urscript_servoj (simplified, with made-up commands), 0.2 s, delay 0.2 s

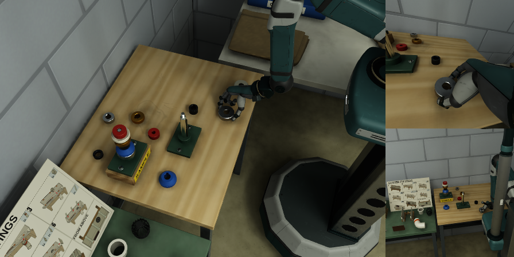R joints -7 60 130 -56 45, 501 90 15, 23 45 -86, 89 -45 0, 35, tips 15 12 124, 15 80 125, 6 44 67. Torso joints 721. Camera 299 850 1031, 23 -52 -82, -92 -39 -2
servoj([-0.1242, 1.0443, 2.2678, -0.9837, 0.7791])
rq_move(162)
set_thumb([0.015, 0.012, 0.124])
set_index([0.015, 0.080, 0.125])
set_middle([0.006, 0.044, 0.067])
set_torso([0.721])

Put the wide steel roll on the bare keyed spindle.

servoj([-0.1196, 1.0809, 2.2718, -1.0691, 0.8634])
rq_move(201)
set_thumb([0.017, 0.017, 0.124])
set_index([0.016, 0.075, 0.125])
